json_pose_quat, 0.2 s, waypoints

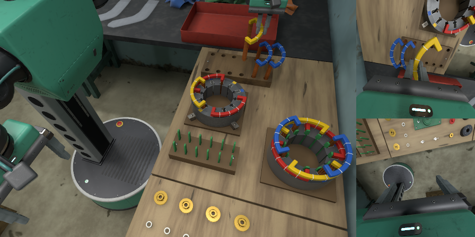R 372 -396 361, 0 0 -100, 0 -100 0, 110. L 684 328 239, 0 -1 -100, -100 -5 0, 13. Base. Camera 679 -437 729, -26 53 -81, 94 32 -9
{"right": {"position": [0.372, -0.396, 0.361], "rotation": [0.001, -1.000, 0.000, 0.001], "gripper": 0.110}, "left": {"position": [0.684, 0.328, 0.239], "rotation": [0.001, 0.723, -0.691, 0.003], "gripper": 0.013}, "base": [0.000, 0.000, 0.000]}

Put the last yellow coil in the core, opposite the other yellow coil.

{"left": {"position": [0.681, 0.266, 0.244], "rotation": [0.002, 0.753, -0.657, 0.001], "gripper": 0.000}}
